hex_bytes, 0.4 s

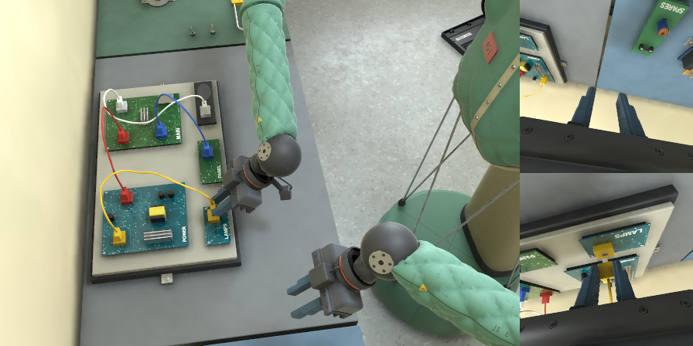R -99 1040 641, -64 77 -9, 13 0 -99, 21. L 60 919 369, -64 76 -8, 13 0 -99, 32. Base. Camera 1131, 0 82 57, 100 1 0

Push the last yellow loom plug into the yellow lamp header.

8967FF8A2800800800FFF8027FC7F3800800800B60800800800
